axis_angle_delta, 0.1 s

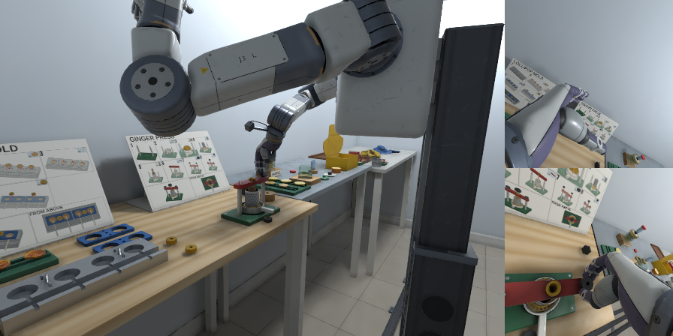R 424 -199 146, 0 1 -100, 71 -71 -1, 21, tips 15 29 124, 24 64 125, 6 67 125, -10 41 57, -21 42 51. L 553 138 605, 24 -91 -34, -95 -29 9, 96, tips 15 12 123, 21 -106 124, 4 -106 125, -13 -107 122, -28 -104 102. Base. Camera 2 779 368, 42 -89 -19, -90 -43 1

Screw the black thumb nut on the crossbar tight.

right position: 0.0 -0.1 0.0; rotation: -0.02 0.01 -1.00 29.5; gripper: 0.7; thumb: 0.2 1.4 -0.4; index: -0.2 -0.7 -0.2; middle: 0.0 -0.5 -0.2; ring: 0.0 0.0 0.0; little: 0.1 0.0 0.0
left position: 0.0 -0.1 0.0
base: 0.0 0.0 0.0
